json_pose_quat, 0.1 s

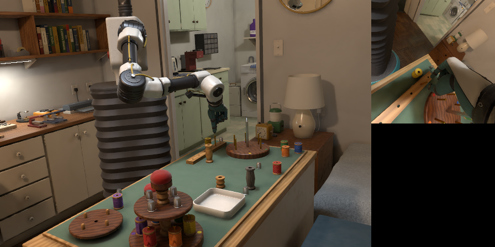R 332 -287 100, 0 0 -100, 35 94 0, 6, tips 15 32 125, 16 62 126, 6 44 74, -9 40 66, -21 39 60. Base. Camera 17 -1673 479, 13 96 -24, 99 -15 -7
{"arm": {"position": [0.332, -0.287, 0.100], "rotation": [0.001, 0.179, 0.984, -0.001], "gripper": 0.006, "thumb": [0.015, 0.032, 0.125], "index": [0.016, 0.062, 0.126], "middle": [0.006, 0.044, 0.074], "ring": [-0.009, 0.040, 0.066], "little": [-0.021, 0.039, 0.060]}, "base": [0.000, 0.000, 0.000]}

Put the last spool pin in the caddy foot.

{"arm": {"position": [0.331, -0.287, 0.082], "rotation": [0.000, 0.175, 0.984, -0.002], "index": [0.016, 0.062, 0.125]}}
